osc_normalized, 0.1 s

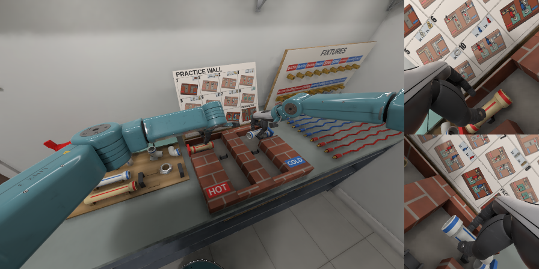R 635 -260 80, 1 -2 -100, 90 45 0, 12, tips 16 27 124, 16 63 125, 7 45 63. L 582 -9 87, 0 2 -100, -95 -33 -1, 16, tips 15 -25 124, 15 -69 125, 7 -43 74. Base. Head 0 43. Camera 154 0 510, 73 0 -68, 0 -100 0

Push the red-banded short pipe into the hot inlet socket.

[0.006, 0.001, -0.001, -0.003, -0.001, -0.025, 1.00, 0.000, 0.000, 0.000, 0.000, 0.000, 0.000, 0.000, 0.000, 0.000, 0.000, 0.000, 0.000, 0.000, 0.000, 0.000, 0.65, 0.000, 0.000, 0.000, 0.000, 0.000, 0.000, 0.000, 0.000, 0.000, 0.000, 0.000, 0.000, 0.000, 0.000]
